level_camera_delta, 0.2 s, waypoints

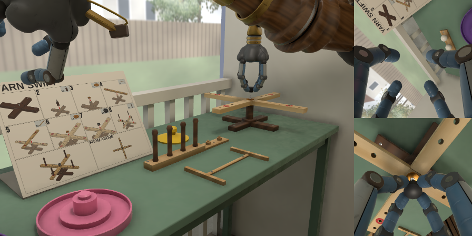R 315 214 1335, 0 100 0, 57 0 -82, 28, tips 0 -24 179, 24 0 178, 0 24 179, -24 0 179. L -260 25 517, -64 58 50, 54 81 -24, 70, tips 0 45 179, 45 0 179, 0 -45 179, -45 0 179. Base. Camera 382, 0 25 97, 100 0 0

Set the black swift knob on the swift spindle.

R500517499500500500485t500509495i488500494m499487493r513501493 L500500500500500500501t500500501i500500500m500500500r500500500 B500500500
